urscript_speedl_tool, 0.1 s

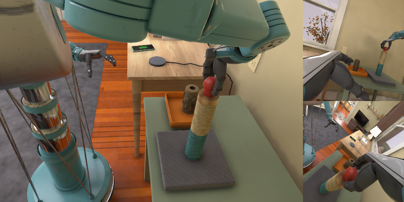R 176 331 470, 0 100 -1, -9 1 100, 47, tips 16 16 124, 21 79 126, 4 77 125. L -203 518 827, 48 36 -80, -86 36 -36, 96, tips 15 12 123, 21 -106 124, 4 -106 125. Base. Camera 674, 3 64 76, 100 -4 0

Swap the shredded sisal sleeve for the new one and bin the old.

speedl(in_tool([0.003, -0.006, 0.004, 0.06, -0.08, -2.04]), a=5) # right
rq_move(128) # right
set_thumb([0.000, 0.000, 0.000]) # right
set_index([0.000, 0.000, 0.000]) # right
set_middle([0.000, 0.000, 0.000]) # right
speedl(in_tool([0.000, 0.000, 0.000, 0.00, 0.00, 0.00]), a=5) # left
rq_move(0) # left
set_thumb([0.000, 0.000, 0.000]) # left
set_index([0.000, 0.000, 0.000]) # left
set_middle([0.000, 0.000, 0.000]) # left
set_base([0.000, 0.000, 0.00])
